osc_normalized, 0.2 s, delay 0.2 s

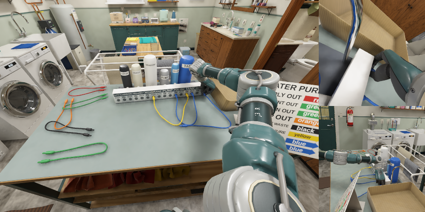R 458 -676 901, 7 0 -100, -54 -84 -4, 7, tips 12 36 124, 24 56 125, 11 59 125, -10 43 56, -22 42 51. Base. Head -36 43. Camera 117 -55 1381, 59 -43 -68, -59 -81 0

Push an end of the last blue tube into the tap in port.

[0.007, 0.006, 0.002, 0.000, 0.000, 0.000, 1.00, 0.000, 0.000, 0.000, 0.000, 0.000, 0.000, 0.000, 0.000, 0.000, 0.000, 0.000, 0.000, 0.000, 0.000, 0.000, 0.000, -0.001, 0.002, 0.000, 0.000]
